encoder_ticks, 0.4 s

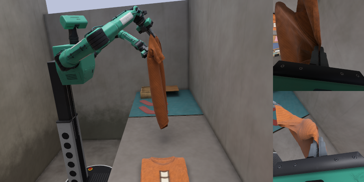R joints 112 35 -79 93 89 -75 -6, 678 -91 812, 57 36 -74, 80 -45 40, 3. L joints 132 49 -139 112 74 -13 -173, 673 194 623, 66 -53 -53, 75 47 46, 3. Torso joints 938. Base. Camera 707 -1529 840, -12 95 -28, 99 10 -8
3320,2450,1146,3108,3060,1199,1980,3,3554,2604,462,3324,2886,1906,84,3,938,0,0,2048

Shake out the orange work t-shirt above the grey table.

3315,2470,1147,3115,3065,1199,1904,0,3622,2557,380,3320,2925,1949,80,0,938,0,0,2048
